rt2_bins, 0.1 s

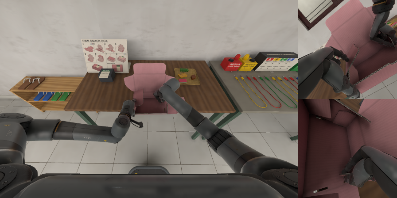R 594 -86 811, -1 -23 -97, 64 74 -19, 0, tips 9 33 123, 23 43 122, 6 45 64, -14 43 55. L 496 102 864, 48 -5 -88, -88 -1 -48, 57, tips 17 4 124, 28 -95 125, 6 -43 75, -13 -40 67. Base. Head 0 52. Camera 121 1 1426, 62 0 -78, 0 -100 0

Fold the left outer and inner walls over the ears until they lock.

0 128 128 128 128 128 128 255 128 128 128 128 128 128 128 128 128 128 128 128 129 127 128 127 127 128 115 128 126 128 128 126 128 128 128 128 128 128 128 128 128 128 128 128
